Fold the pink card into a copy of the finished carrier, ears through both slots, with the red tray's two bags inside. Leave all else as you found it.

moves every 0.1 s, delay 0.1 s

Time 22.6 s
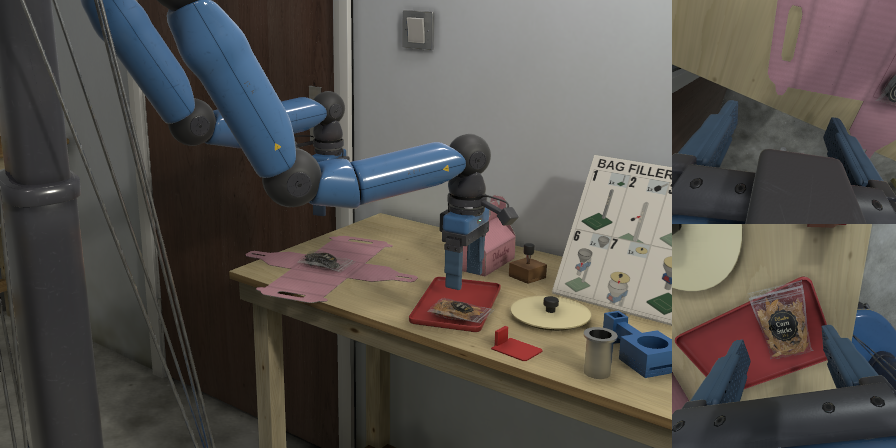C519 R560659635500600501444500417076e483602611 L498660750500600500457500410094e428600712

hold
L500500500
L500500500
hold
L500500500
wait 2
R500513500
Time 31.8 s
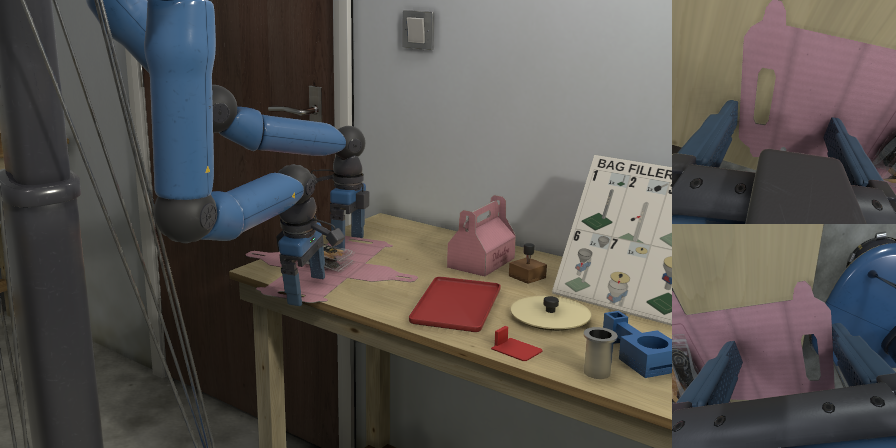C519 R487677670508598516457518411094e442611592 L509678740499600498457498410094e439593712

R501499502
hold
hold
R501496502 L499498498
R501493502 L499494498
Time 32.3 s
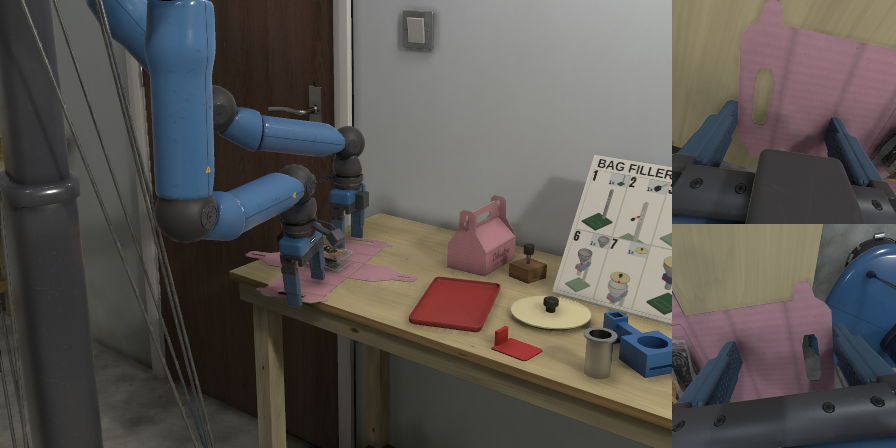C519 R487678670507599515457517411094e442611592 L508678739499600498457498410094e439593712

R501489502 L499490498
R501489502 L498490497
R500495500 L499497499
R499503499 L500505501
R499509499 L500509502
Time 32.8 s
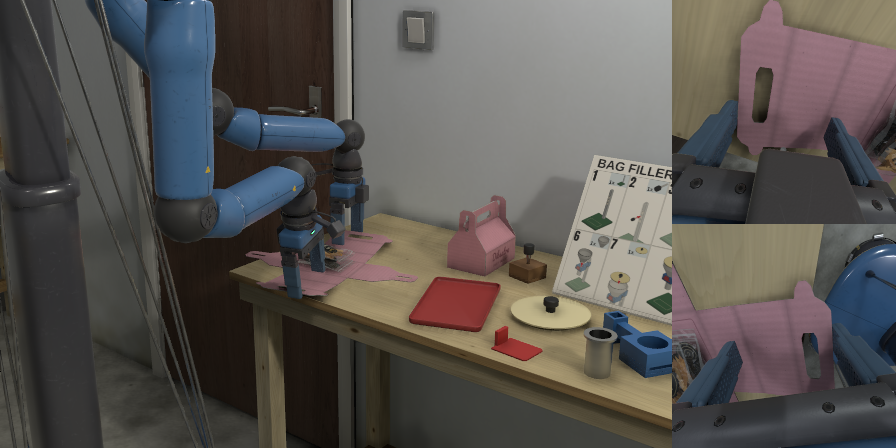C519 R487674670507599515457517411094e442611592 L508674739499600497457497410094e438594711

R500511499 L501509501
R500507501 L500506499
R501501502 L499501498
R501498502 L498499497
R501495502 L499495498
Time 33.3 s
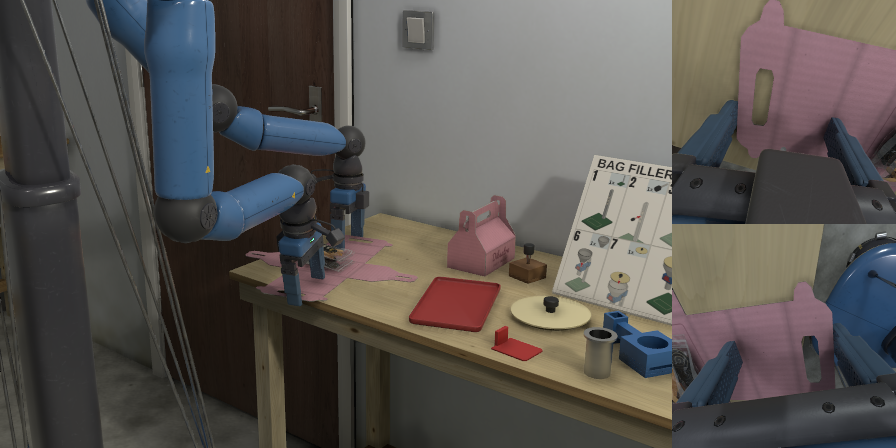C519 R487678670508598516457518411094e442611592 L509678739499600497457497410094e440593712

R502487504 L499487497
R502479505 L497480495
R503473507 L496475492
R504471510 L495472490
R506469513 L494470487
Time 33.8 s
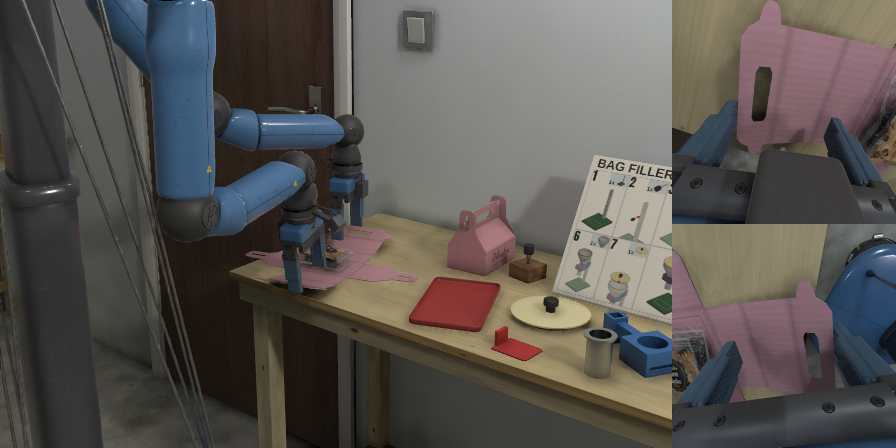C519 R487670671507599515457517411094e443611593 L508670738499600498457497410094e436596710

R507470516 L492471484
R508473517 L492474483
R508477517 L492478483
R507483515 L493483485
R504489510 L495489489499500501500
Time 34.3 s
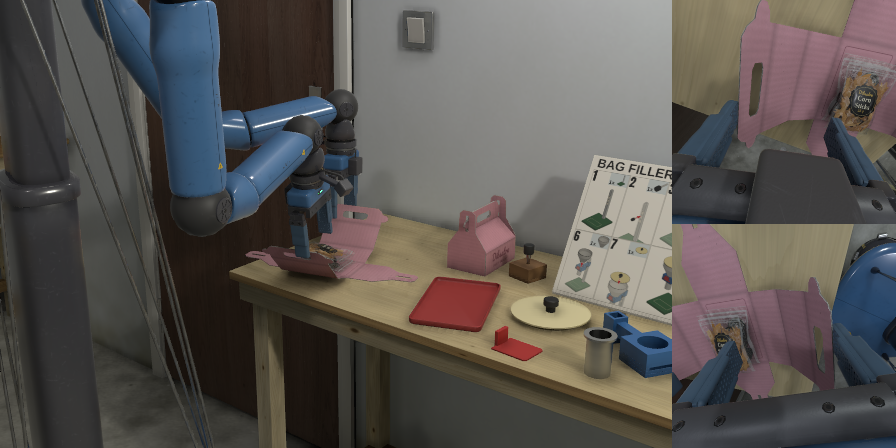C519 R491655679508598516457517411094e447611601 L504655730499600497457497410094e430601705

R500498501501500500500 L499498498496500502500
R496507492502500499500 L503505508493500503500
R494515486503500498500 L507512515491500504500
R492520483504500498500 L509517517491500504500
R492524483503500499500 L508521517492500504500
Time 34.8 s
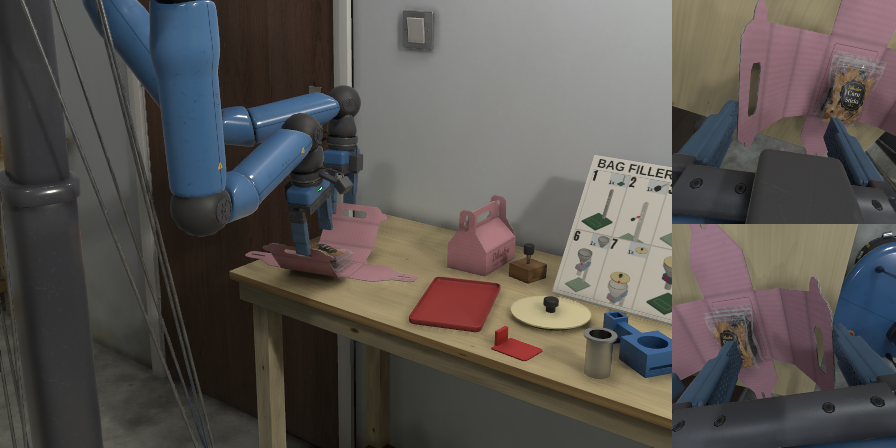C519 R491655678509598518458520412094e446611599 L505655731494599488457487410094e434598708

R493526485503500500500 L506523516492500502500
R492524487505498506500 L504524514492498495500
R491521488506496513500 L501526513493497487500
R493518493507496516500 L498523508493496484500
R495515499507496515500 L496517504494495485500
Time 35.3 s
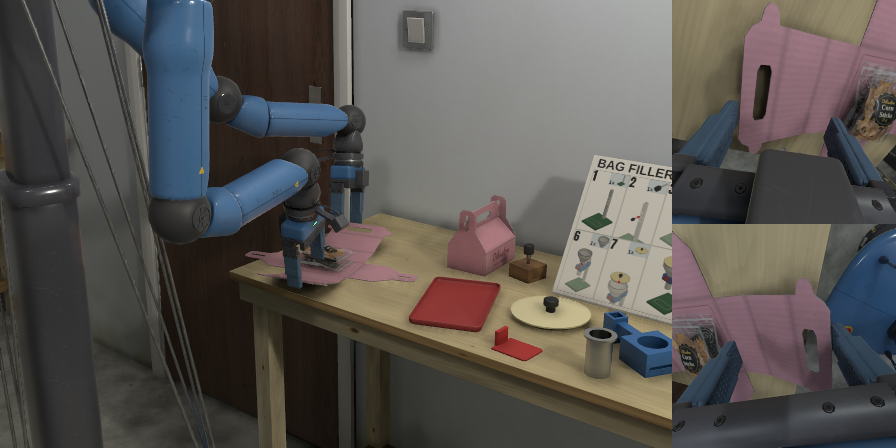C519 R486669670500596527458524412094e439610590 L508668740499596473458475413094e440590719

R498508501505497509500 L497509502496497490500
hold
hold
hold
R500500500
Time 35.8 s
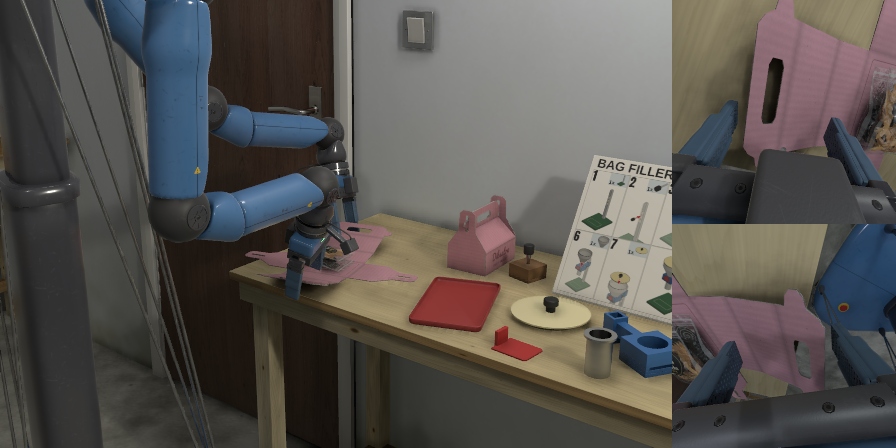C519 R485673670485593533458525413094e439611592 L507673741515593467458475413094e434594719

hold
hold
L499499500
hold
hold
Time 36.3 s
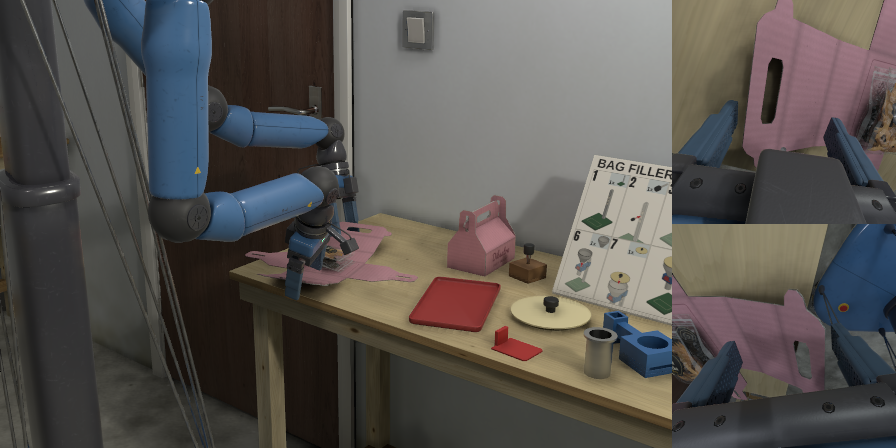C519 R485673670485593533458525413094e440611592 L507673741515593467458476413094e434594719

R503500506 L497500494
R505498511 L495498489500499499500
R505490513503499502500 L494490487497499498500
R504481513505498503500 L495481486494499497500
R506474515507498504500 L494475483492498497500
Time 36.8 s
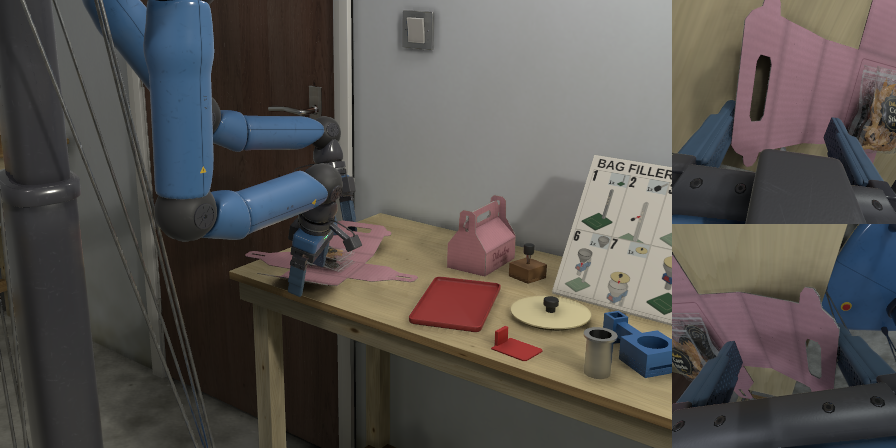C519 R487671673484592535458525413094e442611595 L505671737516593466458475413094e429598716

R507470518509498504500 L494472481491498496500
R508470522510498504500 L493471478490498495500
R508472524510497504500 L492472476490497496500
R509474525509497503500 L490475474490497498500
R510476526509498502500 L489477473490498499500
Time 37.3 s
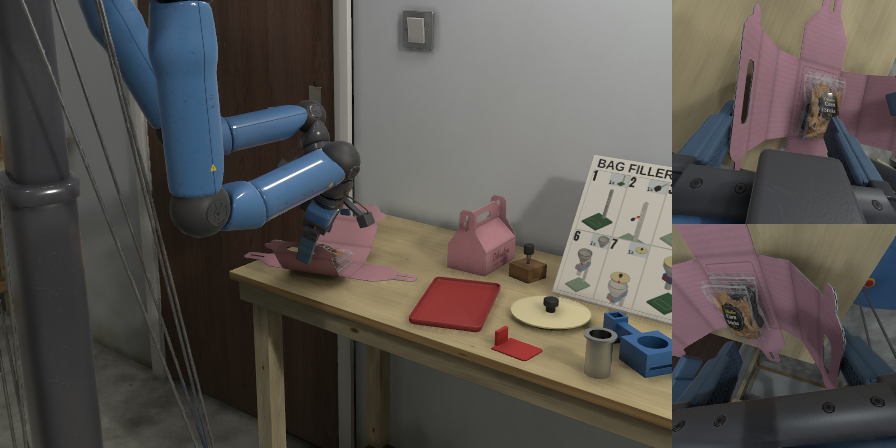C519 R491656684476584548460536416094e447611600 L501656727525585453460465415094e420604711

R512479529510499499500 L488479471490499501500
R514483531510500497500 L487483469490500503500
R514489531508500496500 L486489468492501503500
R512494529506500497500 L487495470495501502500
R507497518 L492501480503500499500
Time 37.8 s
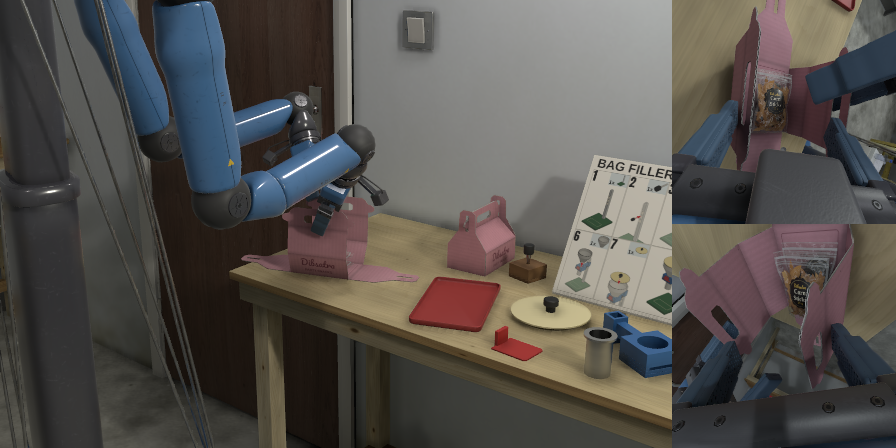C519 R498646700477576561463551422094e455610608 L494646711524577440463450422094e412607705

L497505491511500495500
L499506497516500493500
L499506499517500492500
R499499496 L499506500517500492500
R497498493499500500500 L500506501516500492460
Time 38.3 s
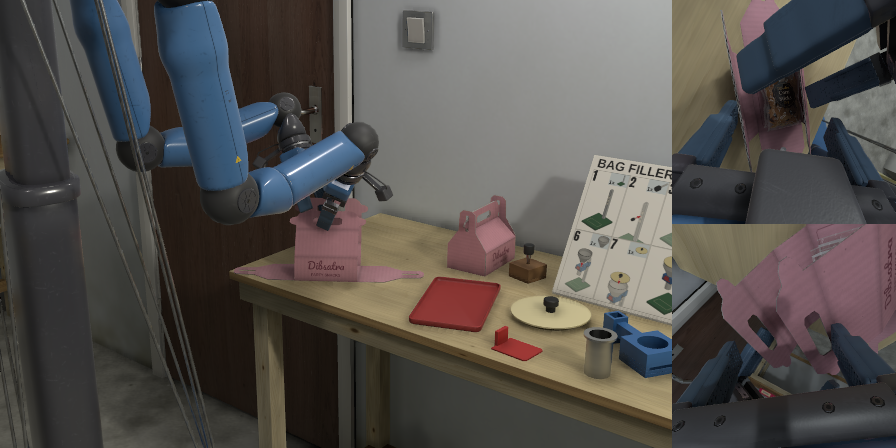C519 R500645704478575563463553424094e457610611 L492648706531585457459470414094e402610697

R497498492 L502506503516500492460
R501497491498500501500 L502505503515500493460
R514494488495501501500 L501503502510500496500
R529492486491501501500
R537496486487502501500 L500501500500500500490
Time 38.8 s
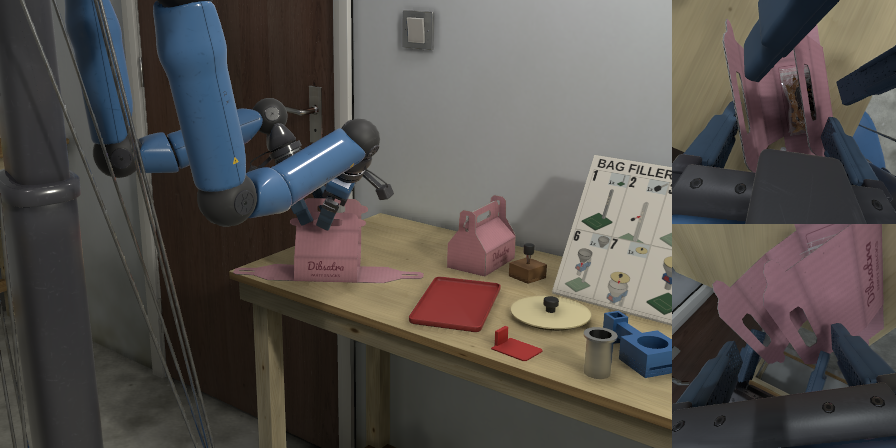C519 R501643699477577560463550422094e457610610 L492651707542588480457500410080e393611692

R540502488483503500500 L500501501500500500490
R538509489482503498500 L500501501500500500490
R534513489482503497500 L500501500500500500490
R530518489483503494500 L500500499500500500490
R527522490484502492466 L499500499500500500490
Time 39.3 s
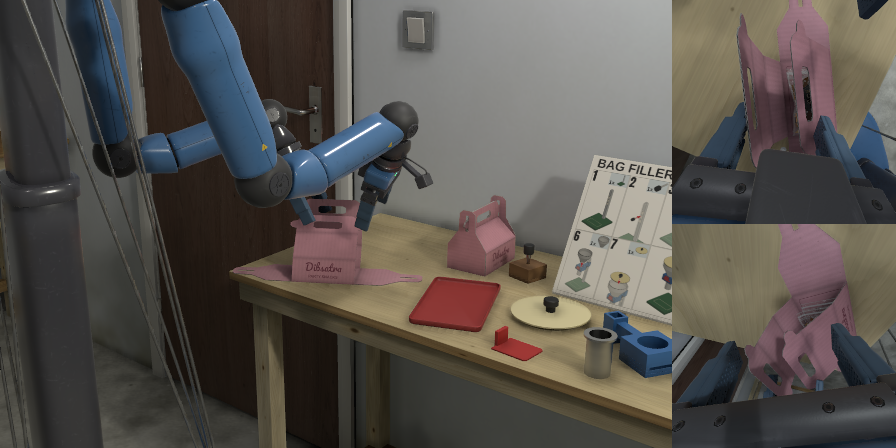C519 R521646692480591535459525412094e472605621 L492651707542588480457500410070e393611692

R525525490485502491500 L499500500500500500490
R524526491485502491500 L500501500500500500490
R523526491485501491500 L500501500500500500490
R522524492487501491500 L500500500500500500490
R513514495492501494500 L500500500500500500490
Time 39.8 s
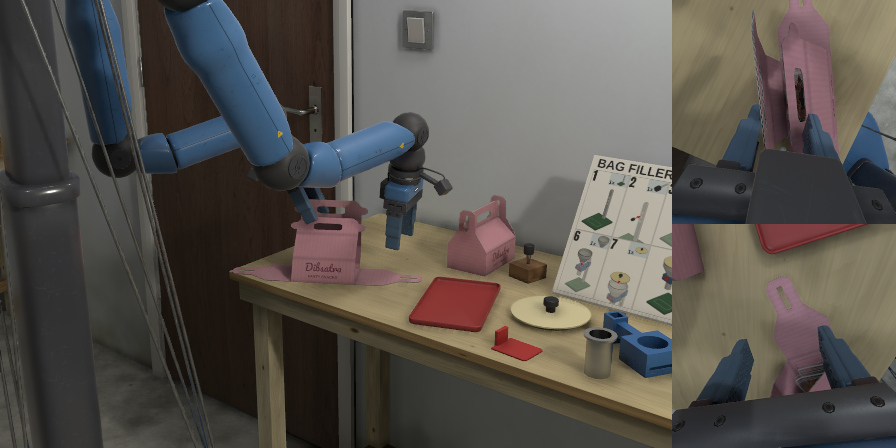C519 R535660686495600507458504409061e479600629 L492652707542588480457500410044e393611692

L500500500500501500490
L500499499500501500490
L500499499500500500469
R500500500
hold
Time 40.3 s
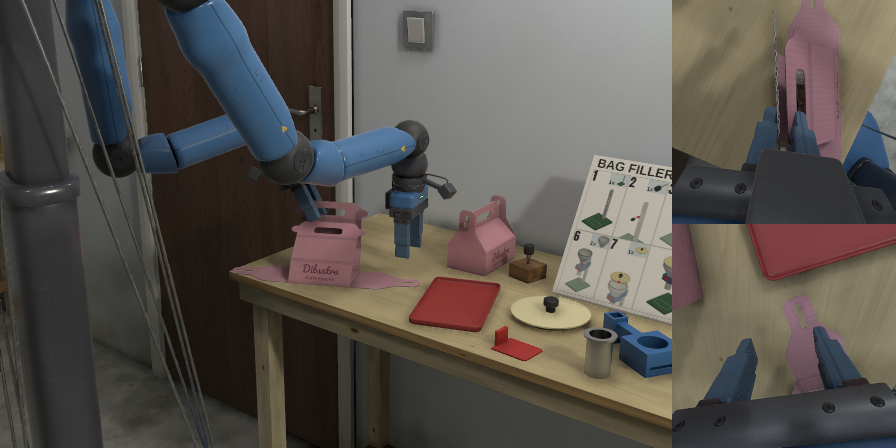C519 R539663685500600500457500410060e480599631 L492652707542588480457500410011e393611692

R500500500
hold
hold
R502506504500497500500 L499497500
R506516511500491500500 L499493500
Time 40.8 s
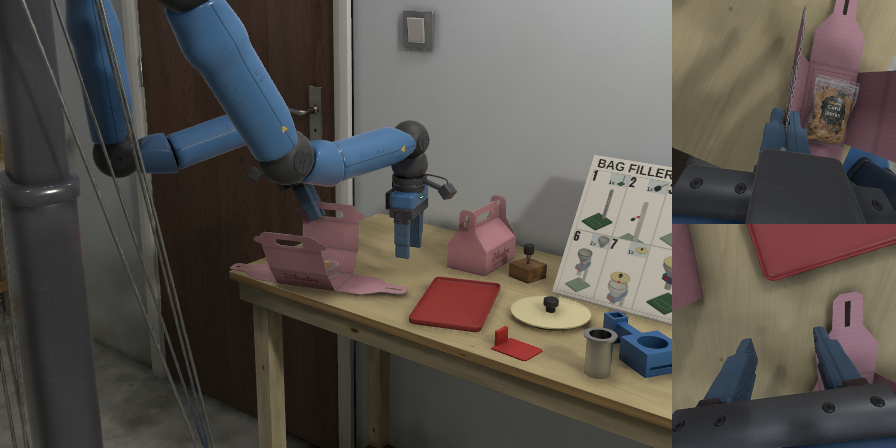C519 R539663685500600500457500410060e480599631 L492652707542588480457500410005e393611692

R506521512500490500500 L500492500
R505521509500492500500 L501491501
R503520505 L500493500
R501518501
R499513499
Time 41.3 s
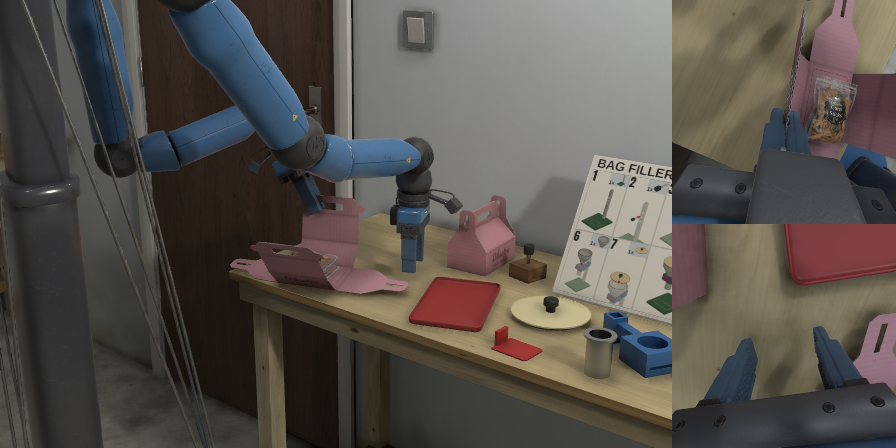C519 R541674690500600500469500405060e486593637 L492648707542588480457500410005e394611692

hold
R500501500 L500500500
R500500501500499500471
hold
hold
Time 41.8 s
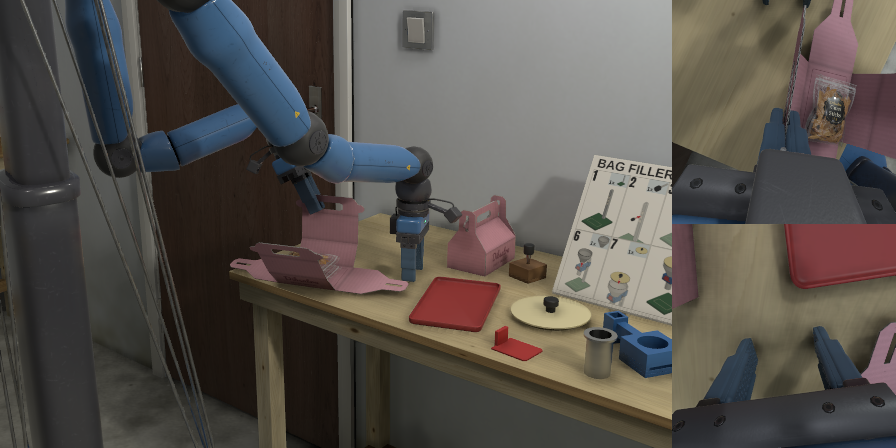C519 R541677690500600500470500405060e487592638 L492648707542588480457500410005e394611692

hold
hold
hold
hold
hold
R500483499
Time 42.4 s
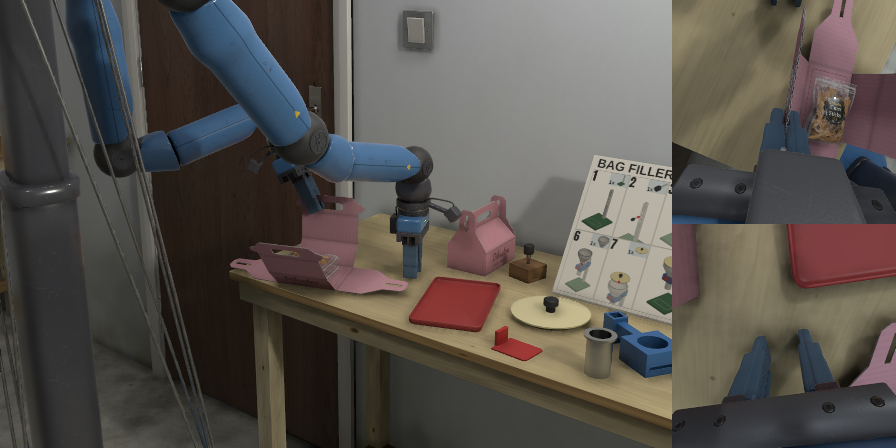C519 R541677690500600500470500405031e487592638 L492648707542588480457500410005e394611692

R498468497500501500500 L500500500
R491469484501502502500 L500504500
R483479470502503504540 L500509502
R478490461502503505540 L503508509
R475498457501504506540 L506504517
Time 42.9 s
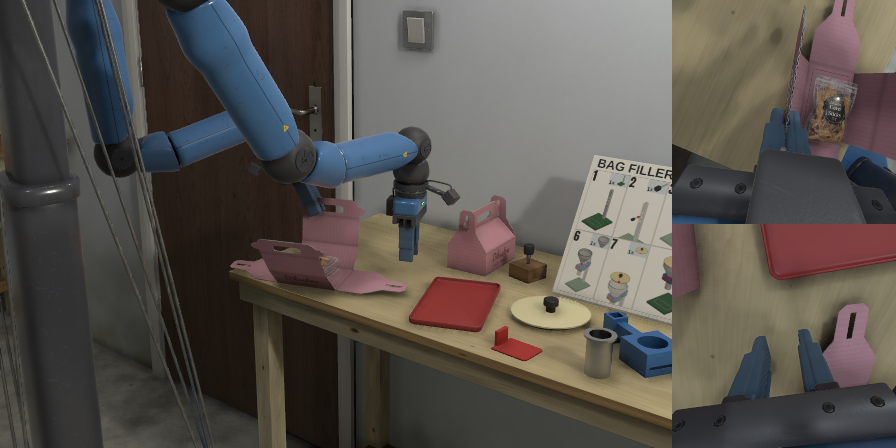C519 R537666683498600502468501405031e480599629 L493650707542588480457500410005e394611692

R475502456501504506540 L508501523
R474502456502504506540 L507501524
R473502457502504506540 L507501524
R471503459502504507539 L507501523
R465505467503503508500 L507501520
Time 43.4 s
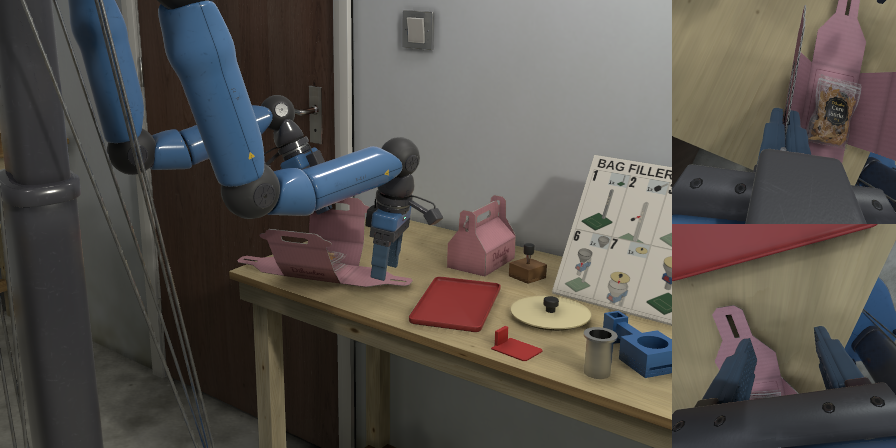C519 R523665660488599507461501408069e464609611 L496651719542588480457500410005e400610696

R458508478503503509500 L506502516
R454511493503502510500 L503502510
R453512507504501511500 L501500504500500500540
R452512515504500511500 L500500500500500500540
R453512517504500510500 L500500500500500500540
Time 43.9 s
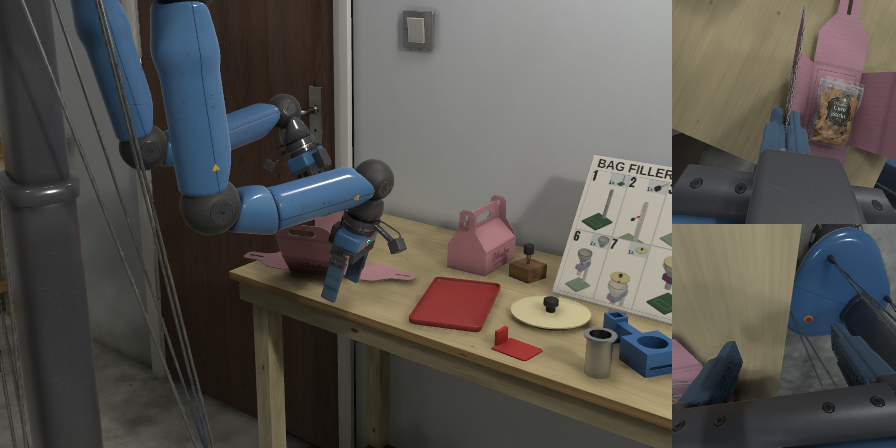C519 R500670652471595514456500410093e450611601 L499652726542588480457500410005e405609699

R458512516505500509500 L499500500500500500540
R464510514504500508500 L499500499500500500540
R479505509502500505500 L500500499500500500540
R493501503 L500499500500500499540
L500499500500500499540
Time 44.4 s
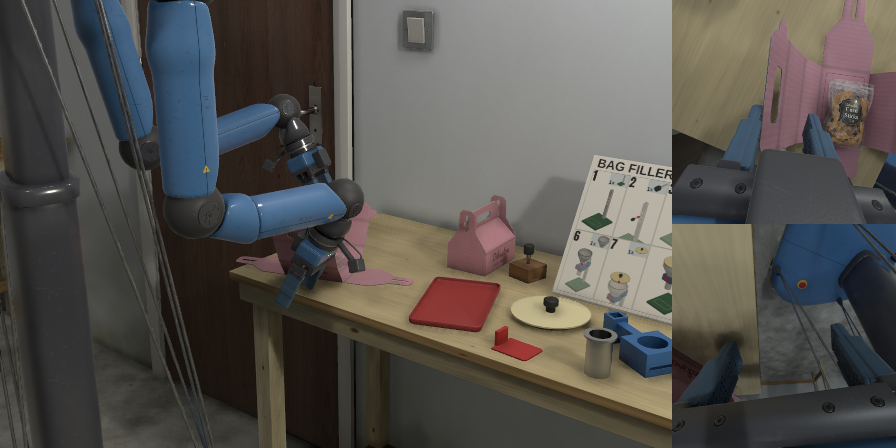C519 R480675660458588520456500410093e444611598 L499652726542588480457500410051e405610699

R500500500 L500500500500500500528
hold
hold
hold
R501500500500499500500 L504501507495497504500
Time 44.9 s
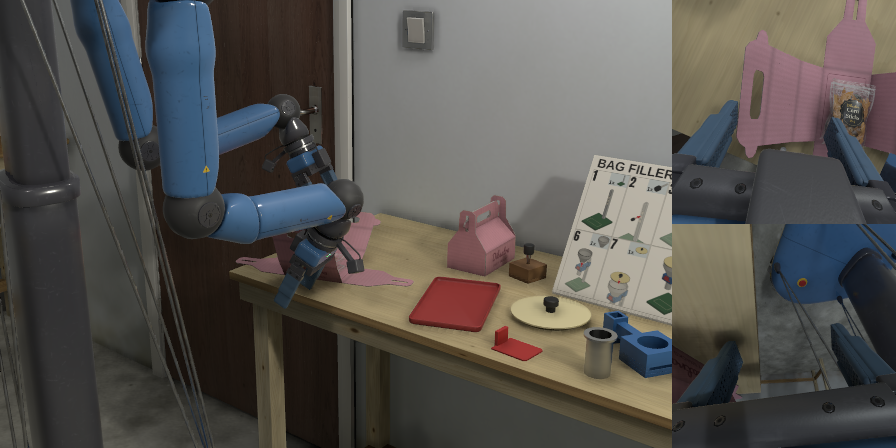C519 R480675660458588520456500410093e444611598 L499652726542588479457500410094e405610699

R503500499 L507502512489495507500
R504500499500498500500 L504506509487497508500
R503500500500498500500 L500512502487499508500
R502500500500498500500 L497515497488500508500
R502499499500498500500 L496514494489501508500
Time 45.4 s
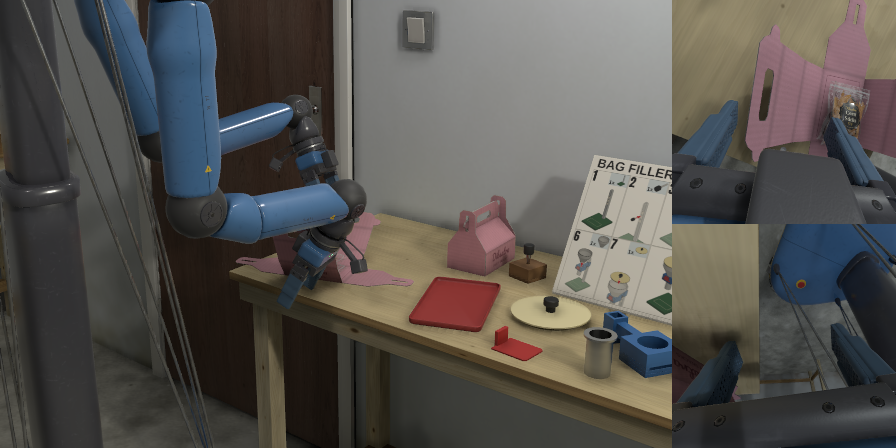C519 R481676660457588519459500409093e445611598 L501655729533588466462479410094e414607706

R502499498500498500500 L495509491493501505500
R503500500 L495503489497500502500
R504500506500499500500 L496496487495498499500
R505500513 L497491486492497496500
R506500517 L496487486492498498500
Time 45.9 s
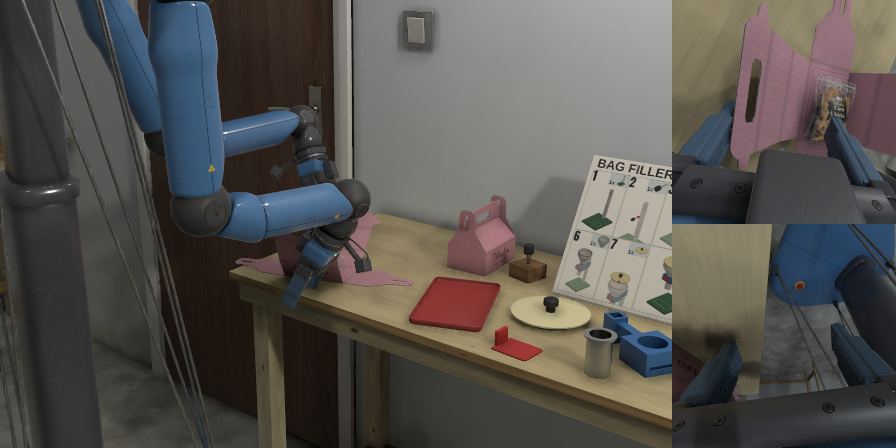C519 R483676661456588518461500408093e447611600 L498659724527584454465464414094e415606708

R507499517 L495484486493500501500
R506499514 L494484485493500502500
R504500510 L494485484493500503500
R503500507 L494486484494500503500
R501500504 L494487484494500502500
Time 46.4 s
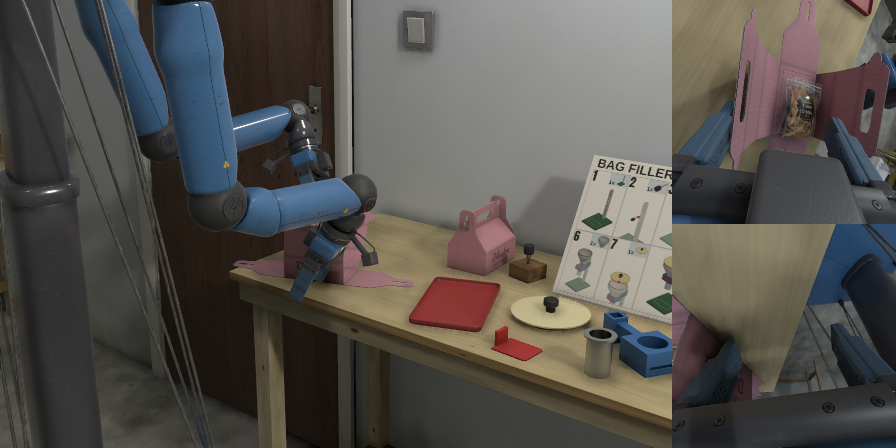C519 R486676668456588518462500408093e453611605 L495651716527578443467452419094e412607706

R501499503 L494489484493500502500
R501499502 L494491484493501502500
R501500502 L493492484494501502500
R501500502 L493494483495500502500
L494496483496500502500
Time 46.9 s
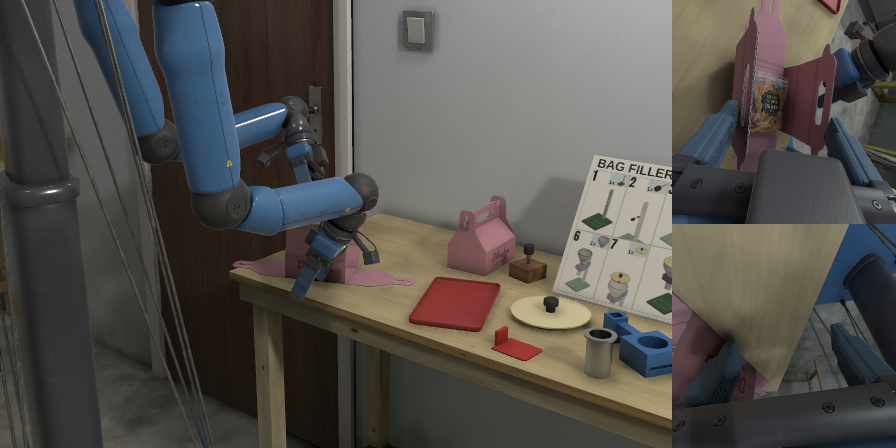C519 R487676670456588518462500408093e454611606 L492645707524572435469442425094e410608704

R500499501 L494498483
R500500502 L495499486
L496500489499500500500
L498501494
hold
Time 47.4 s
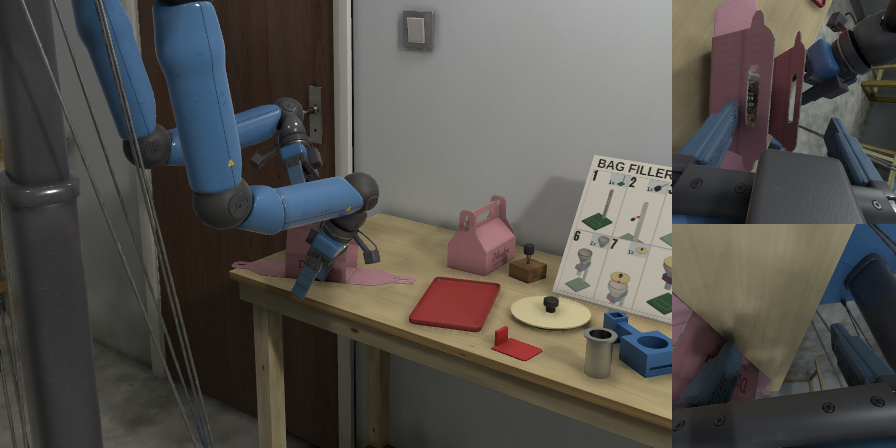C519 R487676671456588518462500408093e455610607 L489644699523570432470439427094e406609700

hold
hold
L500503498507499498500
L499506496513498495500
L499507494516498494500
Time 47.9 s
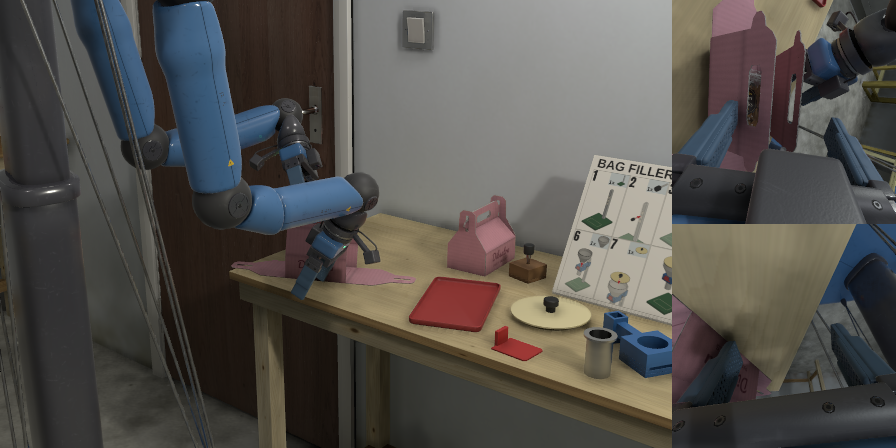C519 R487676671456588518462500408093e455610607 L489645699524572435470442424094e405610699

L499506495516498494500
L499506496516498494500
L499506498516499494500
L500506499516499494500
L500507500516499494460
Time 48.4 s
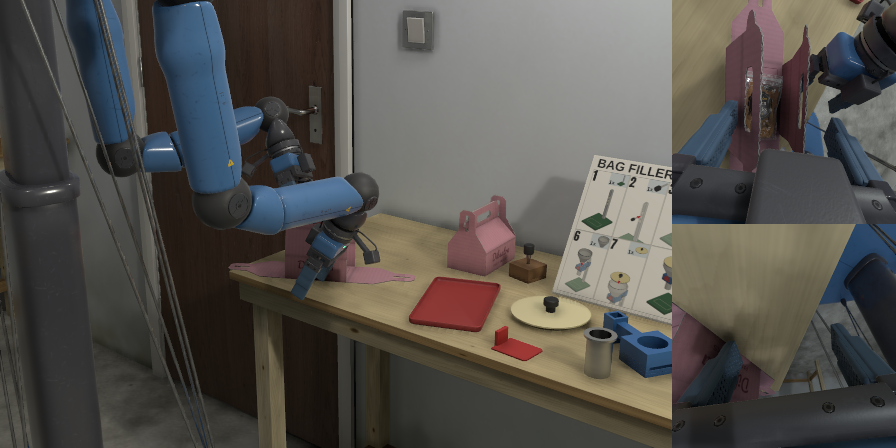C519 R487676671456588518462500408093e455610607 L488648696535585460467471410094e394611692

L500507500517500494460
L500506500516500495460
L500504500509500497500
hold
L500501500500500500460
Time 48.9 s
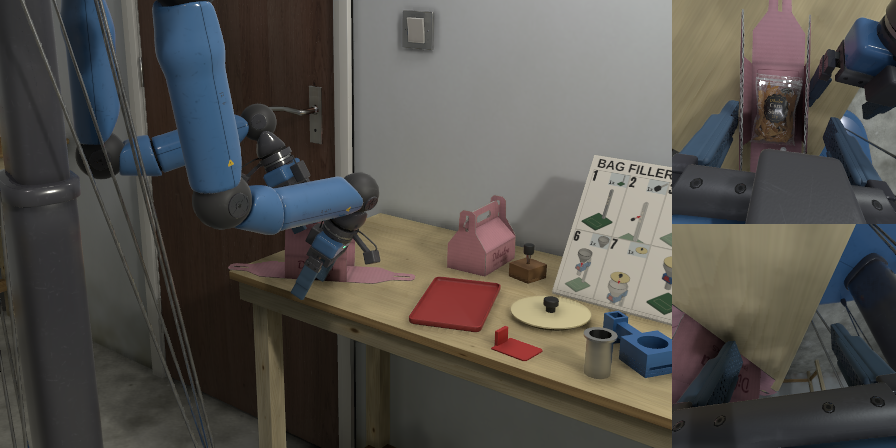C519 R487676671456588518462500408093e455610607 L488652697544589484466500406085e385611690

L500501500500500500460
L500501500500500500490
L500501500500500500490
L500501500500500500490
L500501500500500500490
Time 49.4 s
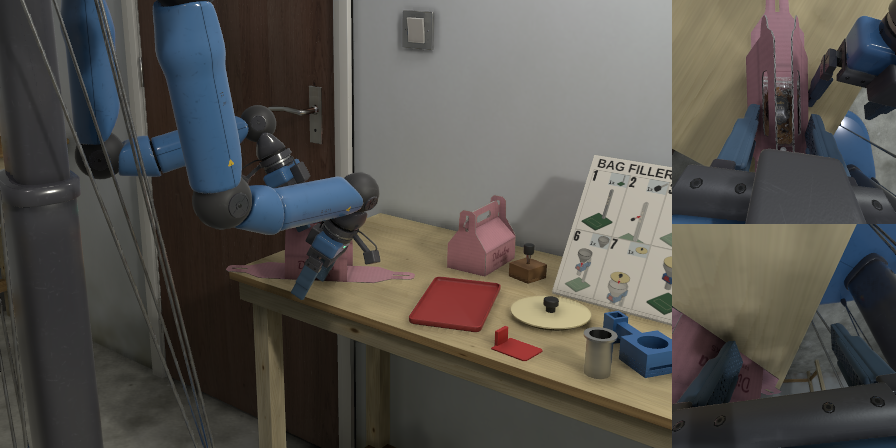C519 R487676671456588518462500408093e455610607 L488652697544588484466500406043e385611690

L500501500500500500490
L500501500500500500490
hold
L499500500500500500490
L499500500500500500490
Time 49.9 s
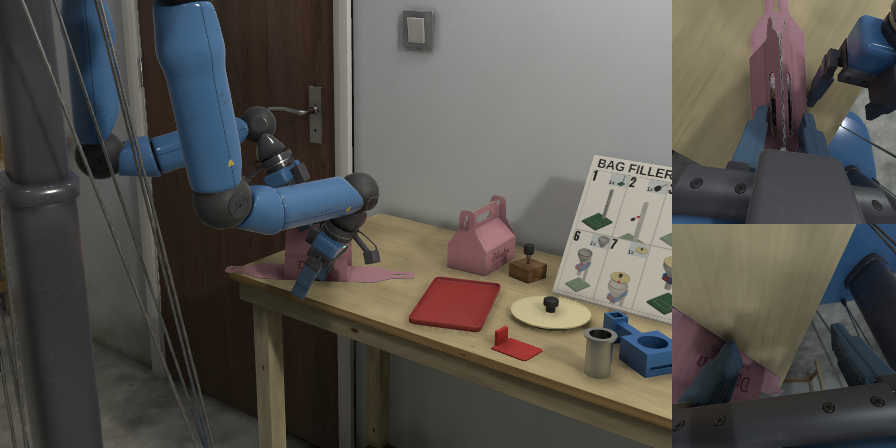C519 R487676671456588518462500408093e455610607 L488653697544588484466500406034e385611690

L500500500500500500490
L500500500500500500490
L500500500500500500490
L500499500500500500492
L500499500500500500493
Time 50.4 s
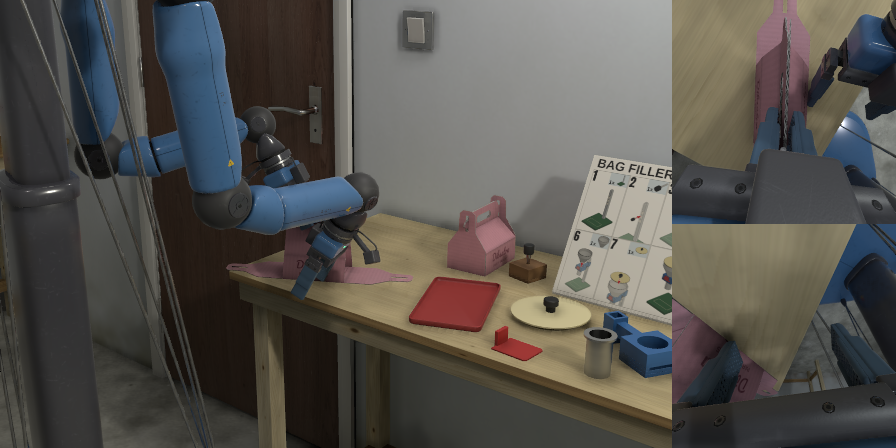C519 R487676671456588518462500408093e455610607 L488653697544588484466500406014e385611690

hold
hold
R515496492499499497467
R529492485498499494500
R538489481498498492500
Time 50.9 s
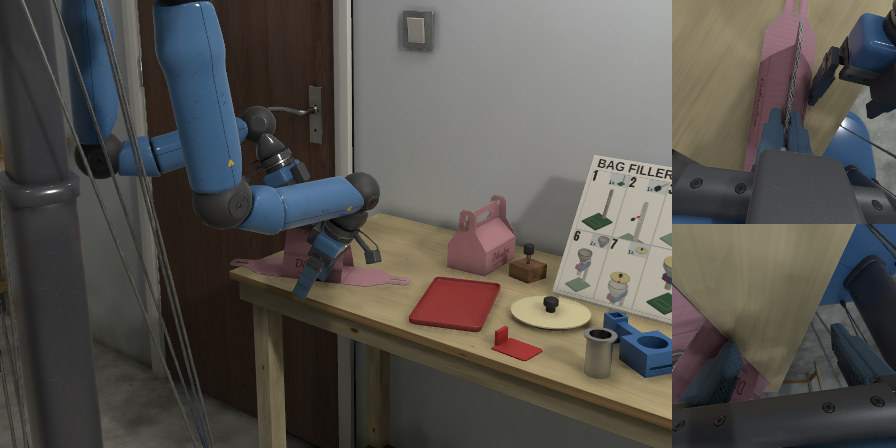C519 R490675669458589517462500407093e455610607 L488652697544588484466500406007e385611690

R542488480497497491500
R545488485496498490500
R546488494496498489500
R544488508495498488500 L500500500
R541489521495499487500
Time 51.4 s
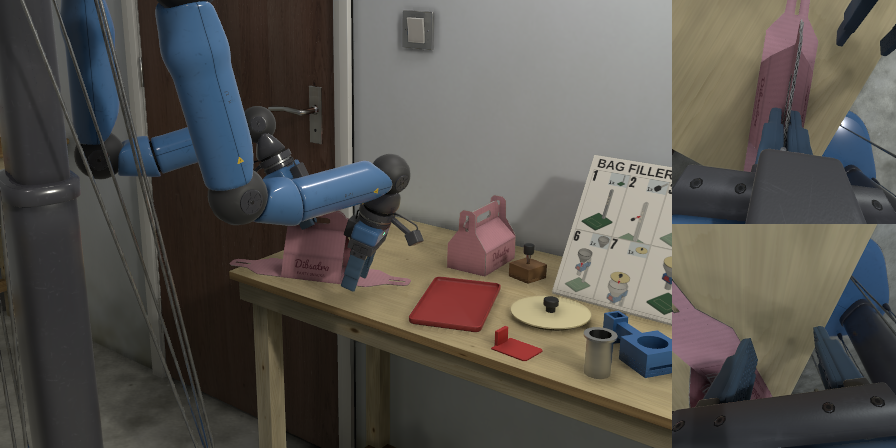C519 R512669661473596511466501406060e462609610 L488652697544588484466500406007e385611690

R536491531496499487500
R531493535496500488500
R526493535496500489500
R522493530497500491500
R513496517499500494500
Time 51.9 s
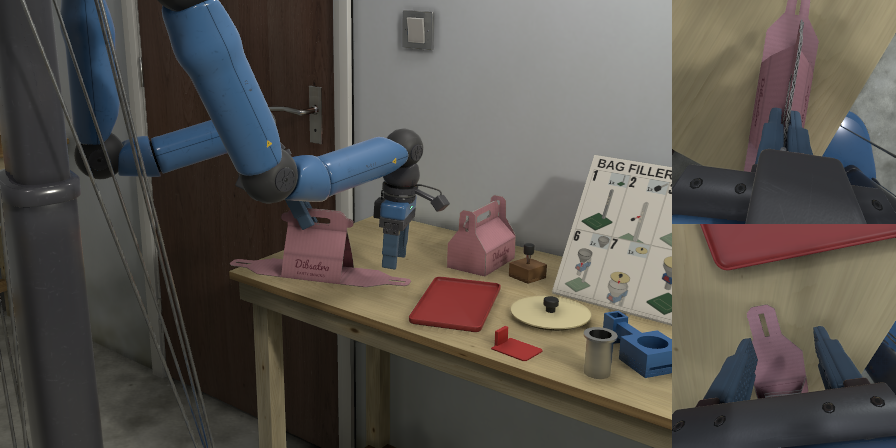C519 R532664676495600501467500406060e474603623 L488653697544588484466500406007e385611690

R504499505
hold
hold
hold
R501511498500501500500 L500496500
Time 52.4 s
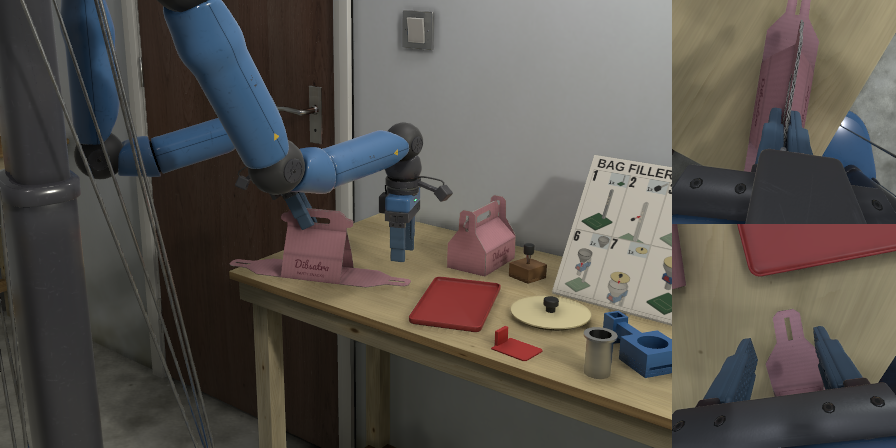C519 R535663681500600500467500406060e476602627 L488653697544588484466500406007e385611690

R502521496 L500492500
R502523496500501500500 L500490500
R501520498 L500490500
R500518499
R500517500 L500498500
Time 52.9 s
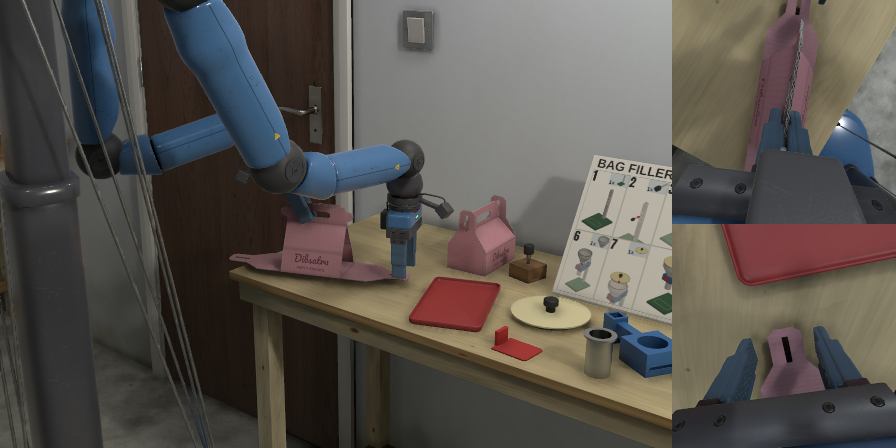C519 R536673679500600500466500406060e477601627 L488649697544588484466500406007e385611690

R500510500
hold
hold
R499500500500500500471
hold
R500500500
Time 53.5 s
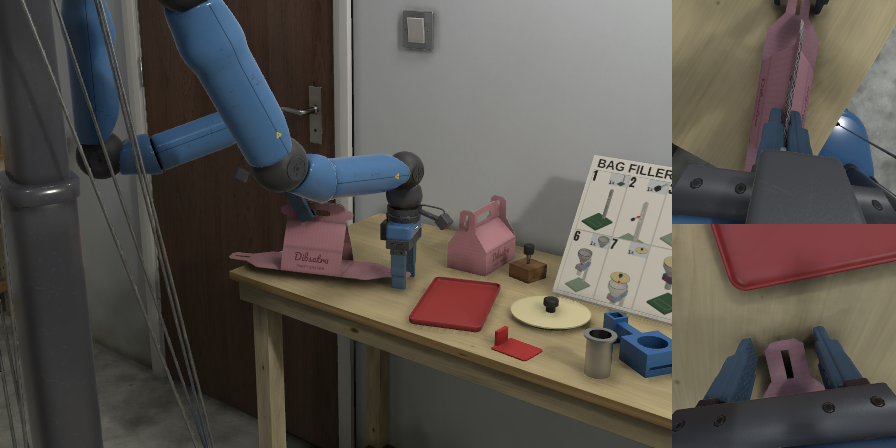C519 R536677679500600500466500406060e478601627 L488649697544588484466500406007e385611690

hold
hold
hold
hold
hold
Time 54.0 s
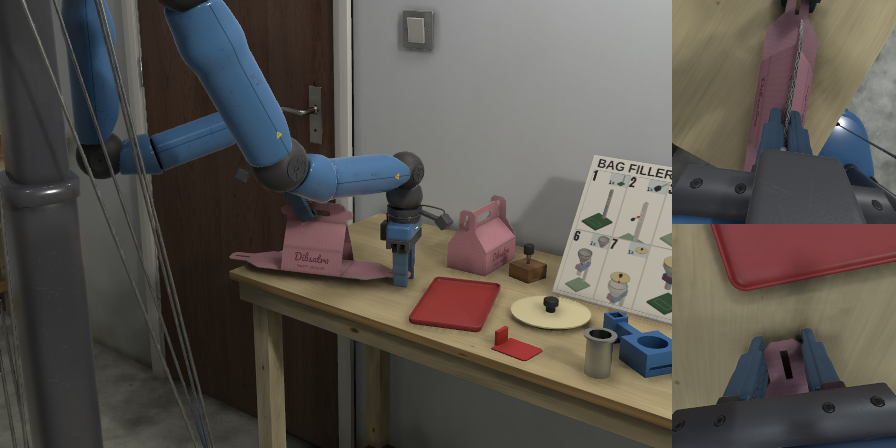C519 R536677679500600500466500406037e478601627 L488649697544588484466500406007e385611690

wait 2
R496485501 L500504500
R491471503 L500508499
R484467506 L500509499
R480469507 L499509499
R476472508 L500507500
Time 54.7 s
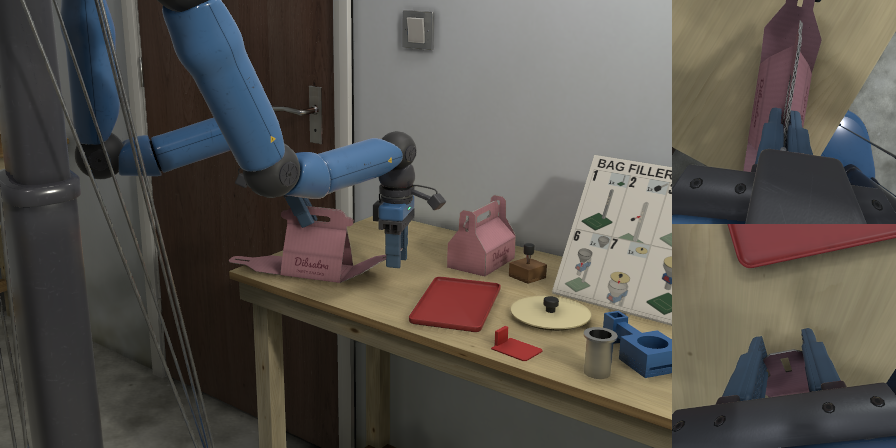C519 R531666681501600500466501406037e474603626 L488652697544588485466500406007e385611690

R473475510 L499507500
R471480510 L500507499
R473485510 L499508499
R483491507 L499510499
R494496503 L499511499
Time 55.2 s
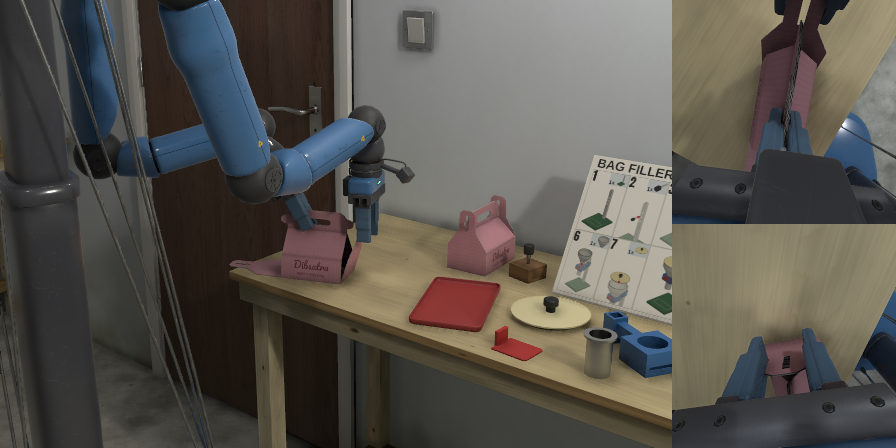C519 R517655686501600500466500406038e467605624 L488654697545588485466501406008e384611690

hold
L500506500
hold
hold
R496498502
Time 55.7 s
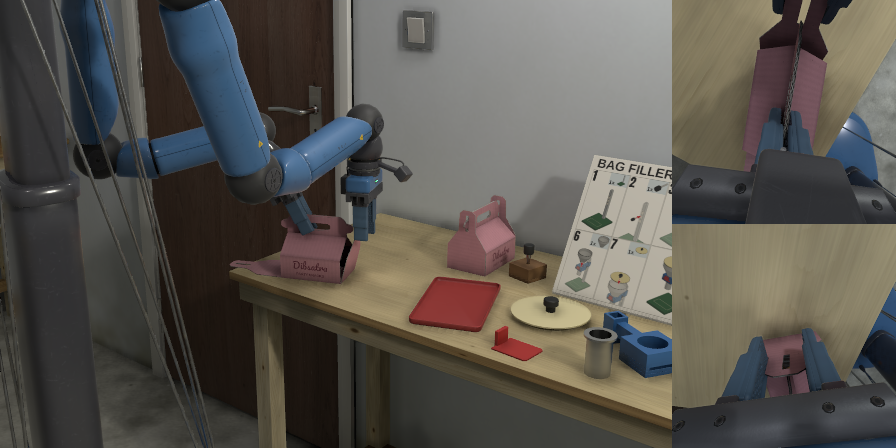C519 R516655686500600500466500406038e466605624 L488656696544588485466501406008e384611690

R492497503 L499502499
R489497504
R488498504501499501500 L500502499499499500500
R487499504
R488499504
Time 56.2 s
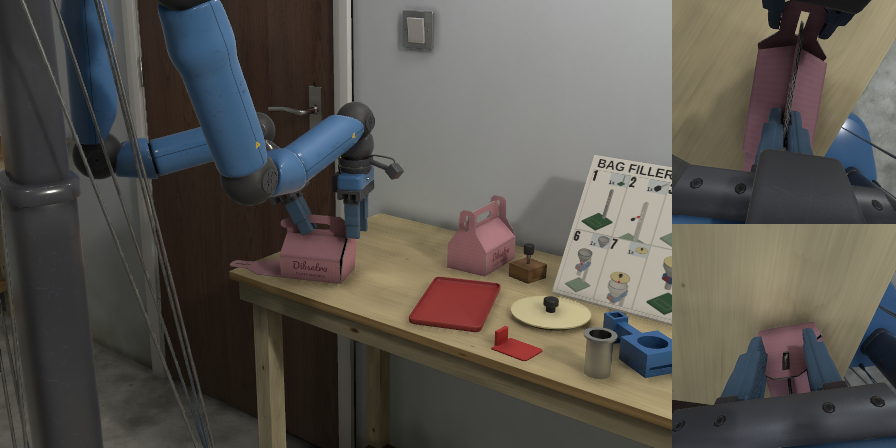C519 R512654688501600500467500406039e465606624 L488655696545588484467500406008e384611690

hold
R497499501500500502500
hold
hold
L501502500500500500520
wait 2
